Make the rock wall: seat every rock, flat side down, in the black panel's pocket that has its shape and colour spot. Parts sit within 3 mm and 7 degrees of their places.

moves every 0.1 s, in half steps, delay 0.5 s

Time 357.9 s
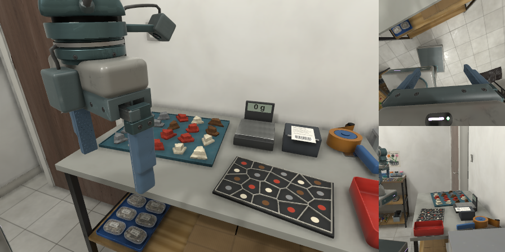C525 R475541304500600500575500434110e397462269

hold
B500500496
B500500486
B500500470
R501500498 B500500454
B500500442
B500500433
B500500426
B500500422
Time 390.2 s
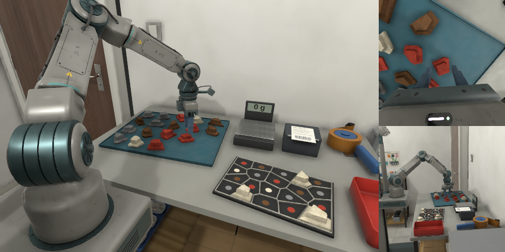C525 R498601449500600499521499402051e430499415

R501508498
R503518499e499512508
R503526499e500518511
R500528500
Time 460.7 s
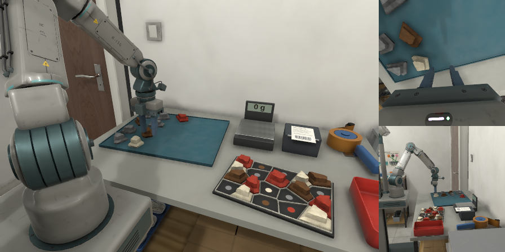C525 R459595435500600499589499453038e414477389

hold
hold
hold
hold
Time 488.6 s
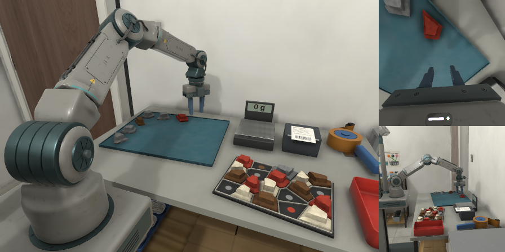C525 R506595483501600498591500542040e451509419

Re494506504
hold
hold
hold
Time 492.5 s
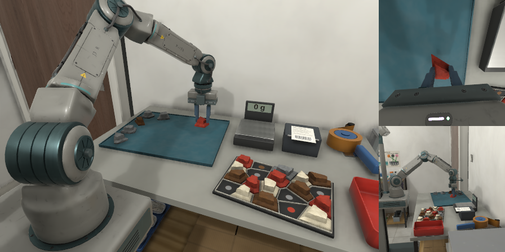C525 R515594454500600500595500468034e448497413

R564496373498552499500
R563496370498552499500
R564498371500550500500
R564500371500550500500e566512479
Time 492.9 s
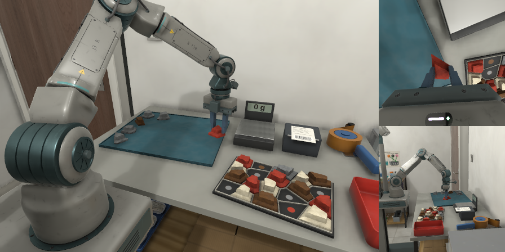C525 R528592428500600499577500436034e454491406

R564504373500552500500e570520481
R562506372498552499500e574524476
R561510374498550499500e578528472
R557514383500546500500e577532469
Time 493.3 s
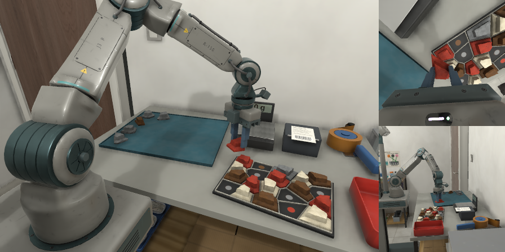C525 R541591402500600499548500412034e464490402

R549520401500540500500
R533522431500526500500
R519522462499514497500
R507514485499506497500
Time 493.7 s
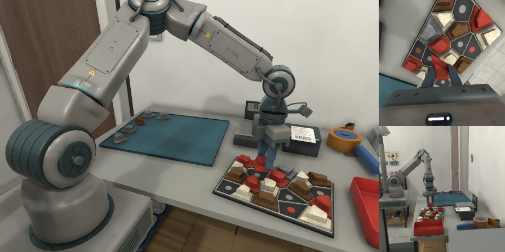C525 R553592375499600500513500401034e478493397

hold
hold
hold
R500512500
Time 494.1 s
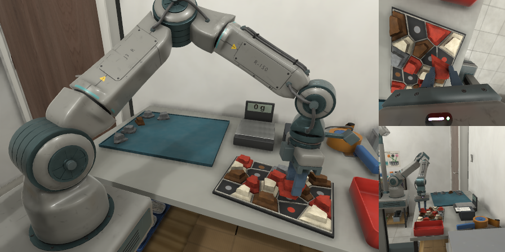C525 R563596355499600500485500401034e493500391

R500524500
R500534500
R499534502
R498530499
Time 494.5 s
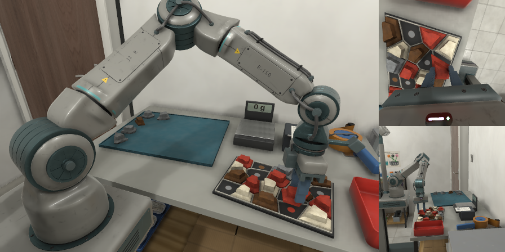C525 R564598353500600499482499402034e494501391

R500524500
R500516500
R500508500
hold
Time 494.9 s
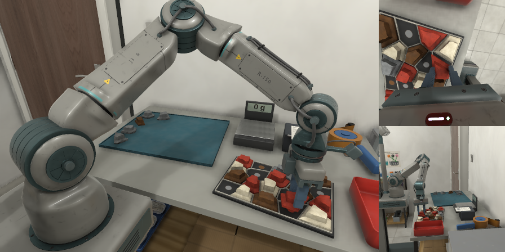C525 R564603353500600499483499402034e496503391

hold
hold
R500500500500500500518
hold
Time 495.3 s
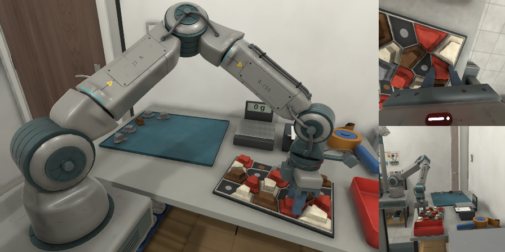C525 R564608353500600499483499402034e497505391

hold
hold
R500492500
R500480500e494496504
R495466506
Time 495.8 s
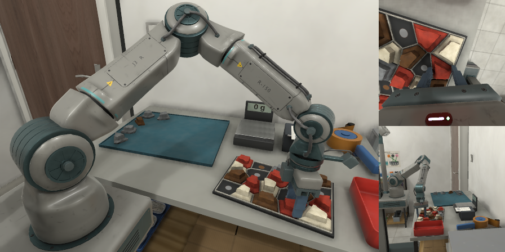C525 R564608353500600499483499402052e498505391

R488458517
R476458540500498500500
R457466566500496500500
R440474596499492502500e419472543
R428478612499492502500e408476549
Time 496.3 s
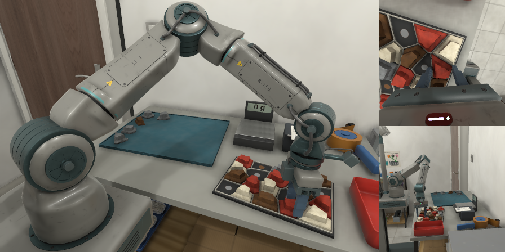C525 R564606353500600499483499402052e497504391

R423482623500492500500e401478545
R420486624500492500500e401480539
R420490624500490500500e404486534
R420492624501490503500e408492529
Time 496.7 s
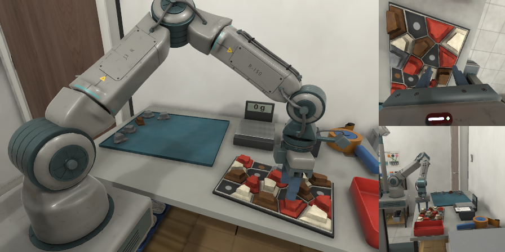C525 R558598363500600500485500401052e484497397

R420494624501492503500e412498524
R420494624502492501500e416502521
R419496626500490500500e420506521
R420498624500490500500e426512519
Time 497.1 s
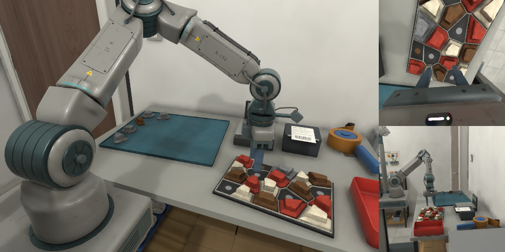C525 R542594388500600499491499400052e463493405

R420500624500490500500e433518518
R420500624502492501500e440522517
R420500624502492501500e445526519
R420502624501490503500
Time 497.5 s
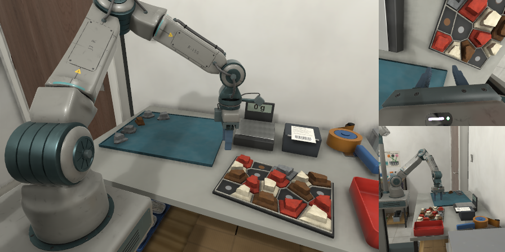C525 R528593411500600499496499400052e450493409

R420504624500490500500
R420506624500492500500
R418508623502492501500e471548526
R420508624502490501500
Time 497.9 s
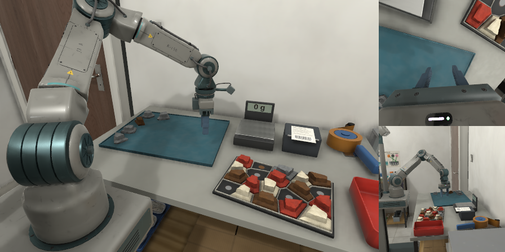C525 R512592436500600499503499400052e435497413

R423510623502490501500
R423514623502490501500
R426518616502492501500
R433524606502492501500
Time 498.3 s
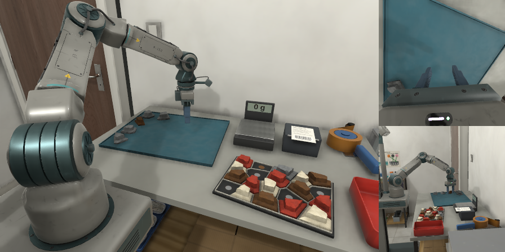C525 R495593462500600499509499400052e426503417

R450526583
R470526552502496501500
R486520527
Re500516504
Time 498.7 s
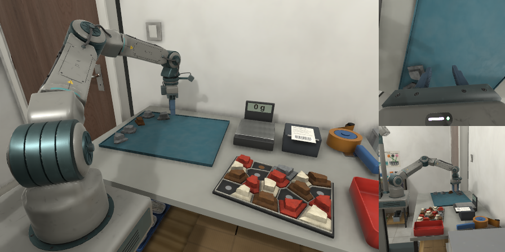C525 R477596491500600499517499401052e424518425

hold
R503498499500500500500
hold
R502500501
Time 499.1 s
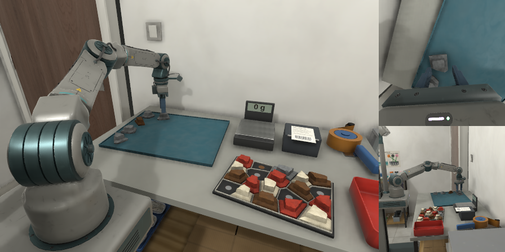C525 R468600505500600499520499402052e428528428

R500500500
R500504500
R502512501
R502522501
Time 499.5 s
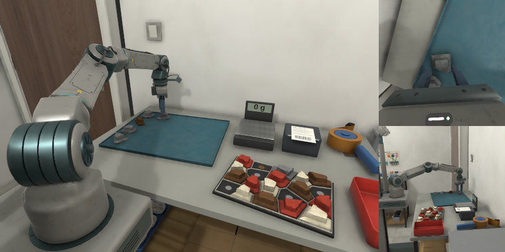C525 R467602507500600499520499402052e428530429

R503528499500498500500
R501526498
R500520500
R500512500
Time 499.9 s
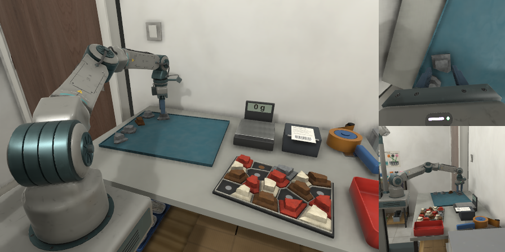C525 R467602507500600499520499402052e428530429

hold
hold
hold
R500500500500500500460
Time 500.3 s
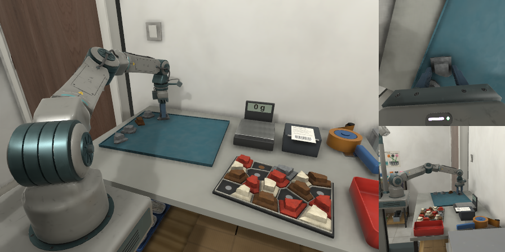C525 R468608507500600499521499402052e429533430

R500500500500500500460
R500504500500500500466
hold
hold
hold
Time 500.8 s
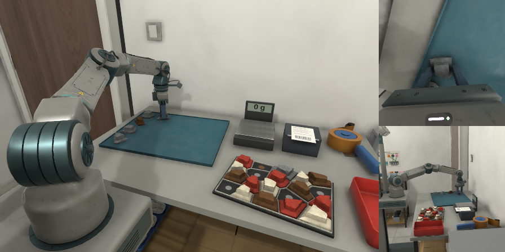C525 R468608507500600499521499402048e429533430

R500490500
R502478496
R509464480500490500500
R521460457500478500500
R535462428500462500500
R545466404500450500500e474418466
R553470386500442500500e480414461
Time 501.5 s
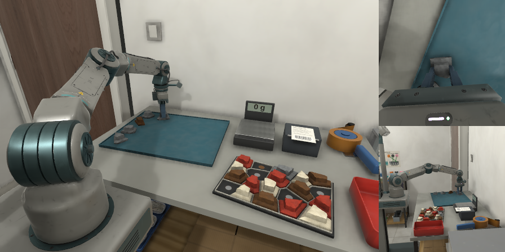C525 R468608507500600499521499402034e429533430

R557474379498436499500
R558480375498434499500
R558482375498434499500
R559484373498436499500
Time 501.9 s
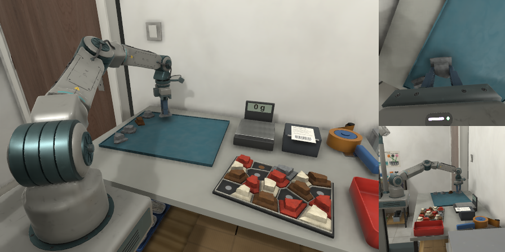C525 R471601499500600500535500407034e425522426

R561486374498436499500e538430449
R561488374500434500500e543436447
R560490376500434500500
R559492373498434499500
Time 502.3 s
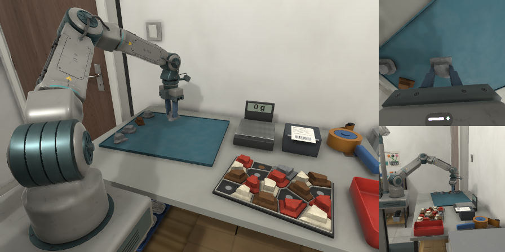C525 R484595471500600500576500435034e425499414

R559492373498436499500
R558494375500436500500
R558496375500434500500
R559500373500434500500e557470442
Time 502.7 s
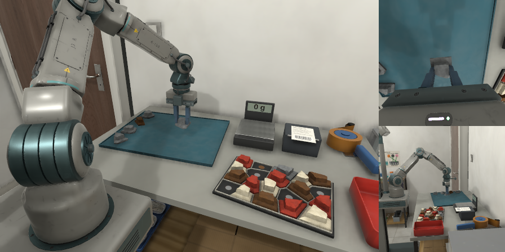C525 R496593445500600500597500476034e434485403

R559502373498434499500
R558504375498436499500
R557508377500436500500
R553514386500440500500
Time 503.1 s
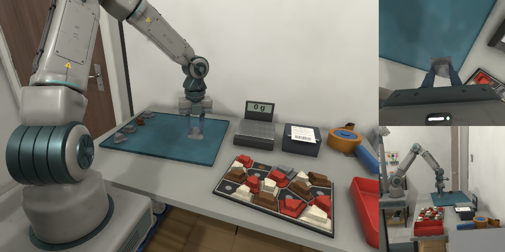C525 R506592422500600500599500516034e444477393

R547520400500448500500
R532524433499464497500
R517522462501480498500
R507514485500492500500
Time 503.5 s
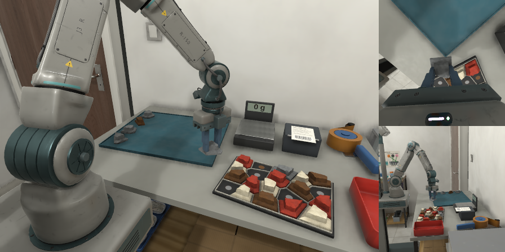C525 R519592393500600499577501563034e460471378

hold
hold
hold
R499512502
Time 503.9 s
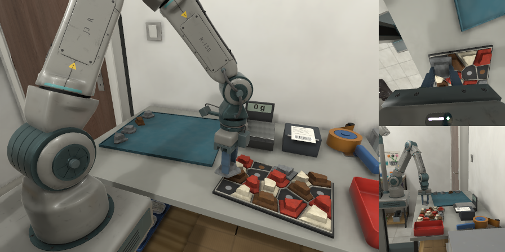C525 R527596376500600500555500584034e468472373

R499526502
R499536502e520516520
R500534500
R500530500
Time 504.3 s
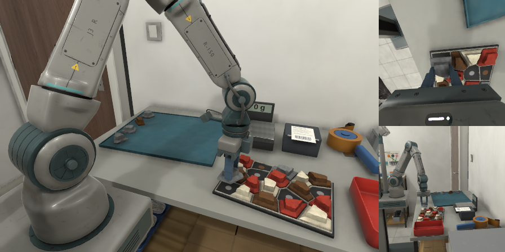C525 R528598374500600500552500586034e470473372

R498524499
R500514500
R500508500
hold
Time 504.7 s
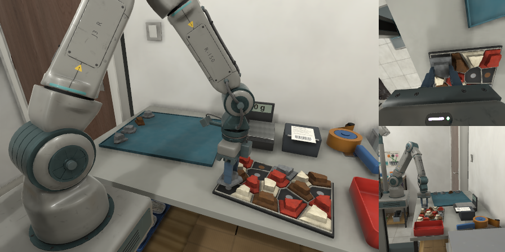C525 R527603375500600499552501586034e474476376

hold
hold
R500500500500500500513
hold
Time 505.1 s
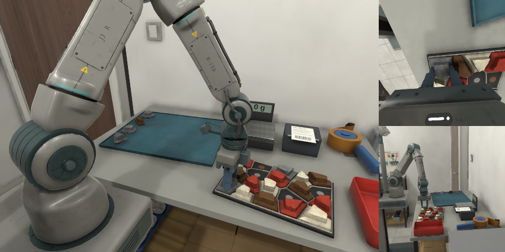C525 R527608375500600499552501586034e476477376

hold
hold
R498494499
R498482499
R495468502
